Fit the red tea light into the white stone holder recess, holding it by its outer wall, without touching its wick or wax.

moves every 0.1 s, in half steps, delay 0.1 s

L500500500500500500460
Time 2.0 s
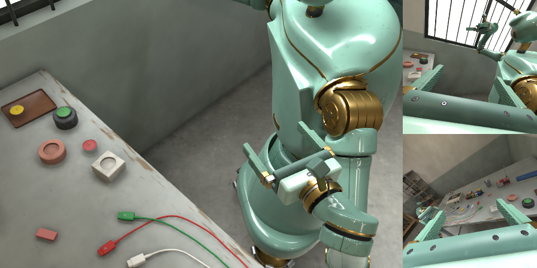C550 R490618455461523411417532545110e494664544 L536644365458506591590494542110e585706332

L493502503500500500460
R503498501 L483506510500500500463
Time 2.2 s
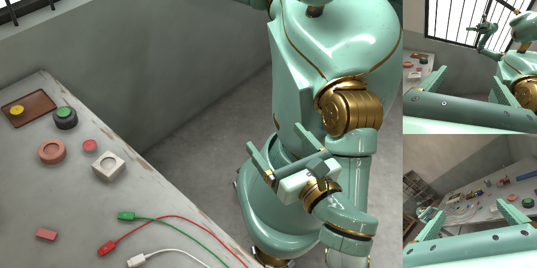C550 R490618455461523411417532545110e494664544 L536644366458506591590494542080e585706332

R503498501 L458516519496494495500
L428528531489486485500
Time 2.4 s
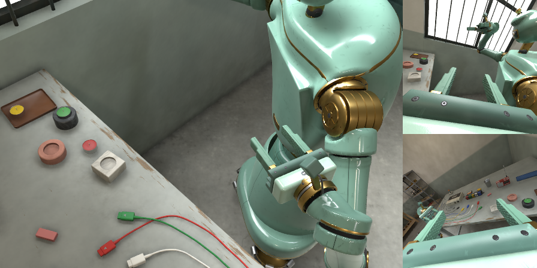C550 R490618455461523411417532545110e494664544 L533645367458507590590493542058e585706332

L409538538484478479500
L402540541481476478500
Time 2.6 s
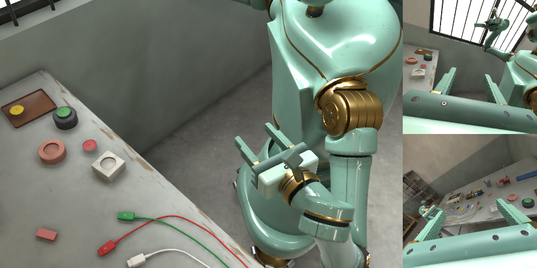C550 R490618455461523411417532545110e494664544 L524648371454514587587490548058e584705331

L401540539481474478500e475458470
L401540539481474478500
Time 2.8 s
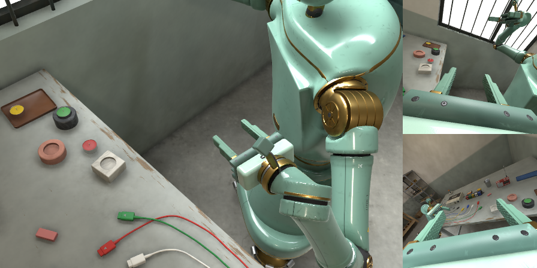C550 R490618455461523411417532545110e494664544 L514653375448524582582486556058e583701328

L401540539481474478500
L403538538481474478500e441434472
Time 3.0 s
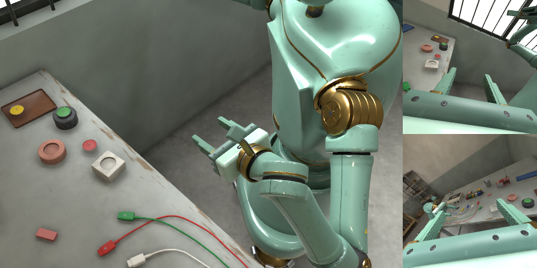C550 R490618455461523411417532545110e494664544 L503657380444534575575484564058e579696324

L403538538481472478500e419442487
L403538538481472478500e401456504
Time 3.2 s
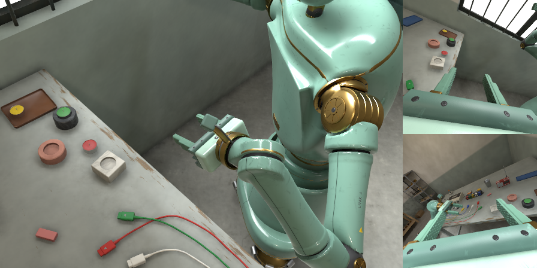C550 R490618455461523411417532545110e494664544 L492662384441544567568483571058e573689321

L402540537481474478500e388466521
L404538536481474478500
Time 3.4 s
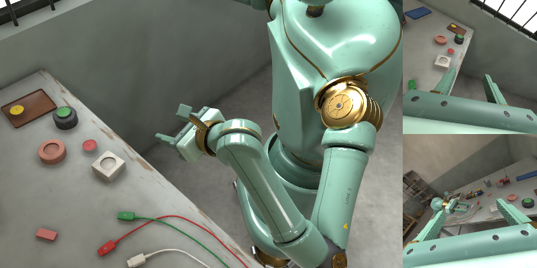C550 R490618455461523411417532545110e494664544 L482666388439554558559482579058e562684322

L405538537481474478500
L405540537481474478500
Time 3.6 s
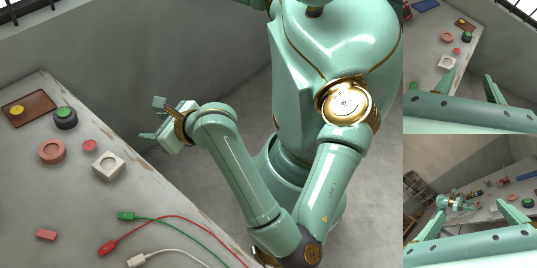C550 R490618455461523411417532545110e493664544 L474670391439561551553483583058e550681325

L407544537481474478500
L409544536479474479500
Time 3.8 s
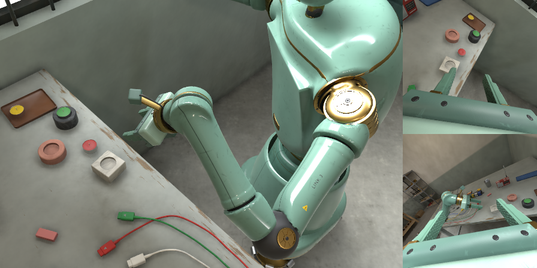C550 R490618455461523411417532545110e493664544 L462675396441571539541485590058e539677331

L411546537479474479500
L411552537481474478500e423442576
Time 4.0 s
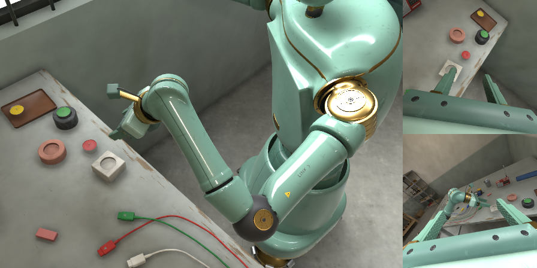C550 R490618455461523411417532545110e494664544 L452680400444578528532489594058e530674338

L416558532481474478500e432432578
L420560526481474478500e439434588
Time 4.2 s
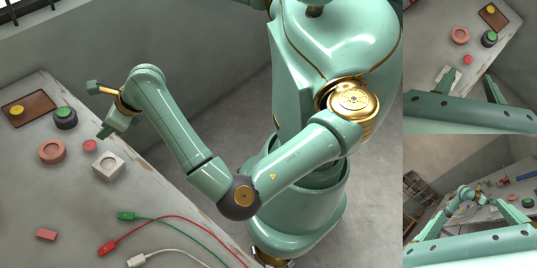C550 R490618455461523411417532545110e494664544 L445685403448583521525492596058e521669346

L438554522484480485500e454460581
L455542517492490493500
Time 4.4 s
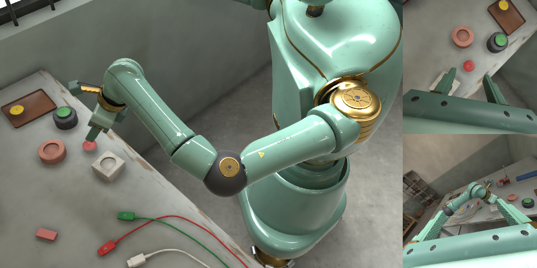C550 R490618455461523411417532545110e494664544 L435693407456589508514498599058e515661356

L473528508
L488512503
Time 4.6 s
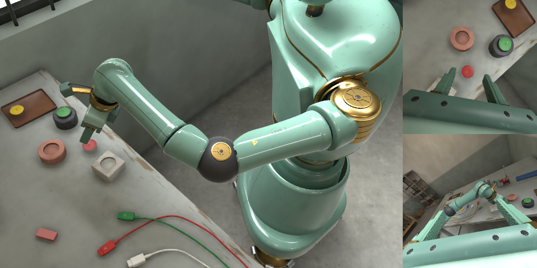C550 R490618455461523411417532545110e494664544 L431697408458590505512500599058e512660362

hold
hold
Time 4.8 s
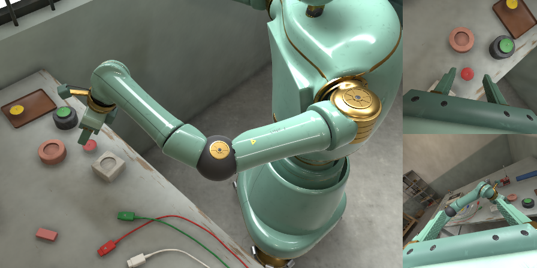C550 R490618455461523411417532545110e494664544 L430698408457590505512500599058e511661364

hold
hold
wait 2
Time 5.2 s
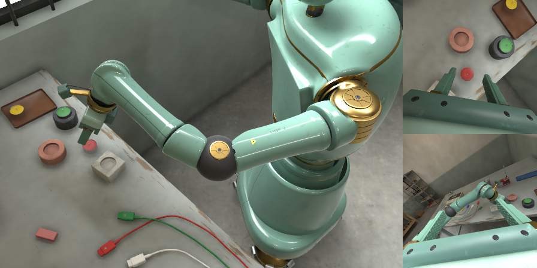C550 R490618455461523411417532545110e494664544 L430698409457590505512500599058e511661364

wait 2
L502506499
L502518499
L499534498
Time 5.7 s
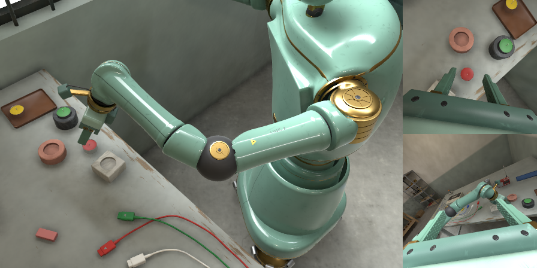C550 R490618455461523411417532545110e494664544 L430699409457590505512500599058e511661364

L497546497
L497546499
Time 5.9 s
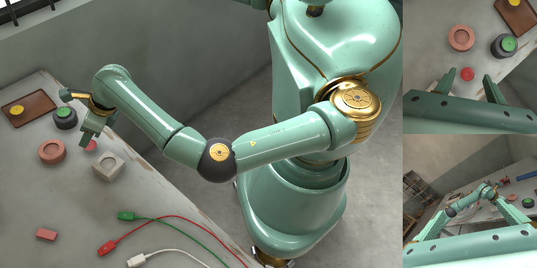C550 R490618455461523411417532545110e494664544 L430701408457590505512500599058e511663364

L498536501
L500524500
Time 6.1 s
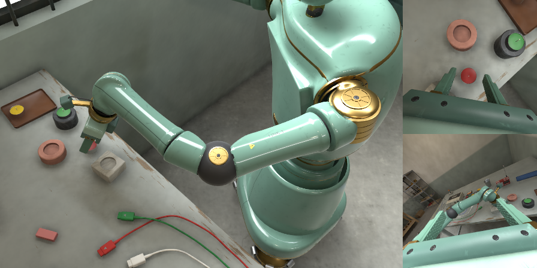C550 R490618455461523411417532545110e494664544 L429708408457590505511500599058e512666364

L500512500
hold
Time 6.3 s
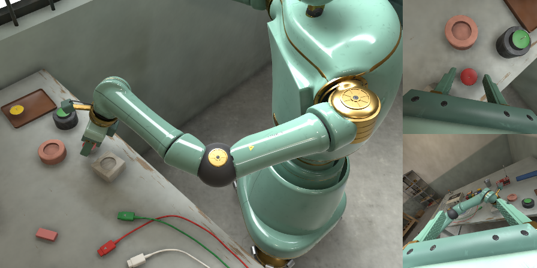C550 R490618455461523411417532545110e494664544 L429710408457590505512500599058e512668364

hold
hold
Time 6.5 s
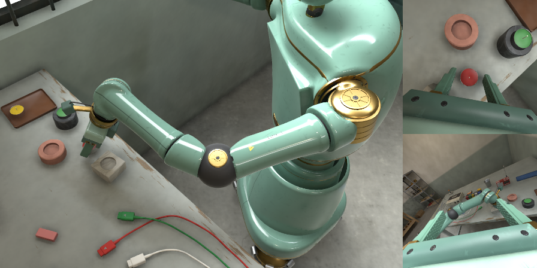C550 R490618455461523411417532545110e494664544 L429711408457590505512500599058e512668365

L500498500500500500477
hold
hold
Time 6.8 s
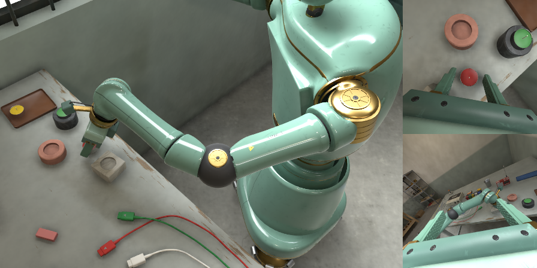C550 R490618455461523411417532545110e494664544 L429711408457590505511500599053e512668365

L503498501501500502497
hold
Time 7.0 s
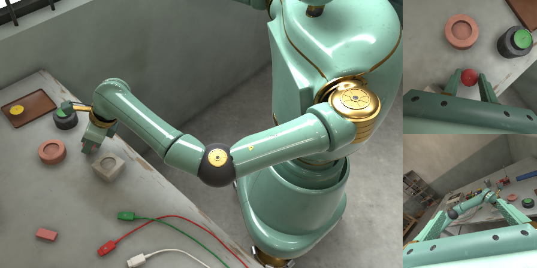C550 R490618455461523411417532545110e494664544 L429711408457590505511500599038e512668365

hold
hold
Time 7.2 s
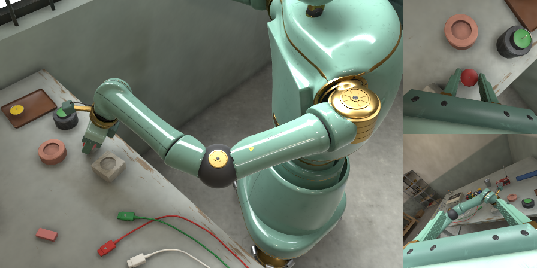C550 R490618455461523411417532545110e494664544 L429711408456590505511500599038e512668364

L502490499
L501476497
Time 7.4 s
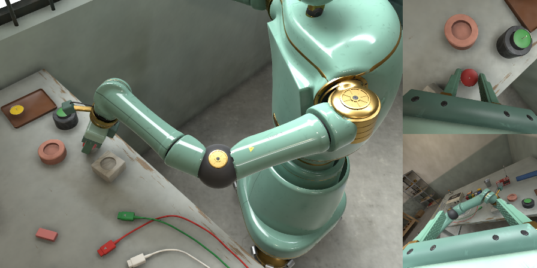C550 R490618455461523411417532545110e494664544 L429711408456590505511500599038e512668364

L505448491500496500500
L513430481499492498500
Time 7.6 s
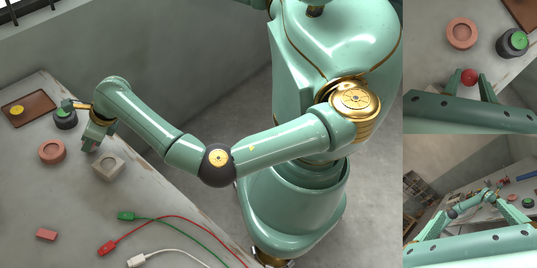C550 R490618455461523411417532545110e494664544 L429708408456590505511499599038e512667364

L531442457499488498500
L546468437500488500500
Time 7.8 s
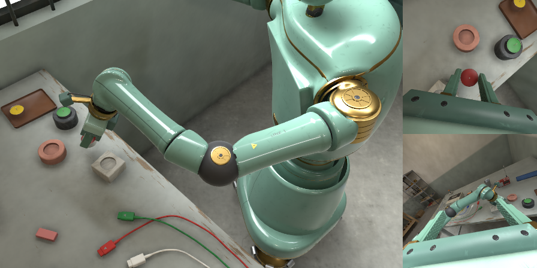C550 R490618455461523411417532545110e494664544 L430702406456590504509500600038e512663362

L546496432500490500500
L537514443499492498500
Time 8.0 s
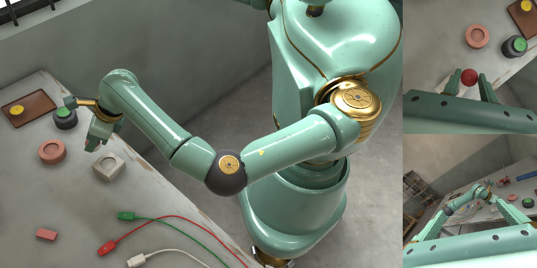C550 R490618455461523411417532545110e494664544 L434698400456590502504500600038e515661355

L523518465
L514514483
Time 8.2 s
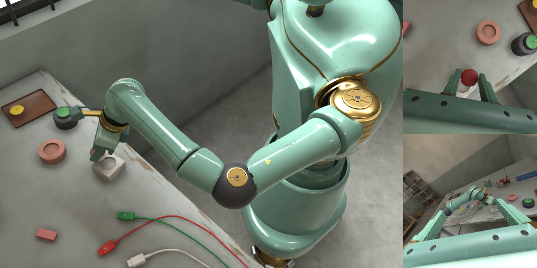C550 R490618455461523411417532545110e494664544 L439700393456590500501500600038e519662349

L507508492
hold
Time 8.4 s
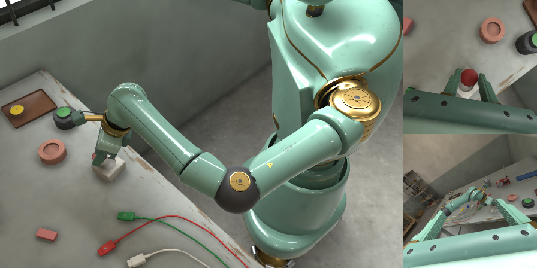C550 R490618455461523411417532545110e494664544 L440701391456590500501500600038e520663347

hold
hold
L511500499
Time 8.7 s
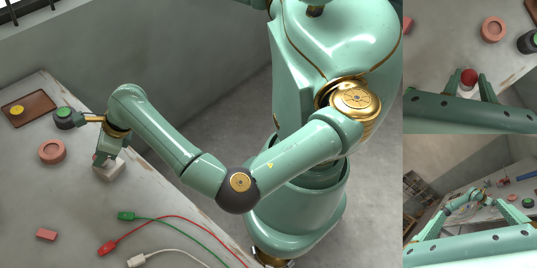C550 R490618455461523411417532545110e494664544 L440701391457590500501500600038e520663347

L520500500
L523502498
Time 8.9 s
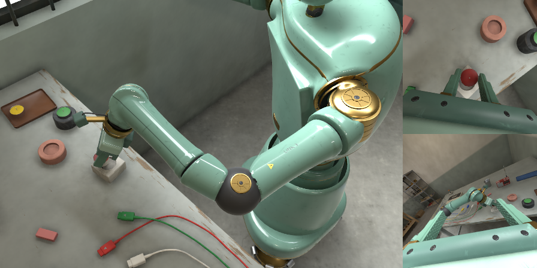C550 R490618455461523411417532545110e494664544 L440701391456590500501500600038e520663347

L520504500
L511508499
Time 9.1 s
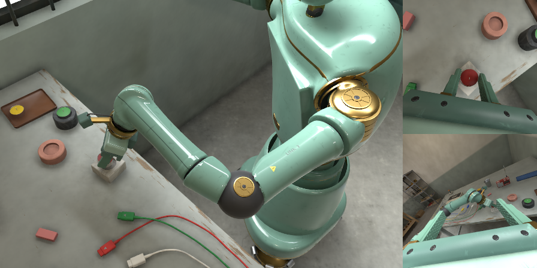C550 R490618455461523411417532545110e494664544 L443702391456590500501500600038e522663345

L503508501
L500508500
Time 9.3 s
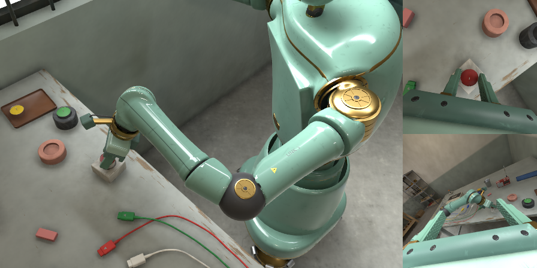C550 R490618455461523411417532545110e494664544 L444703391456590500501500600037e522664344

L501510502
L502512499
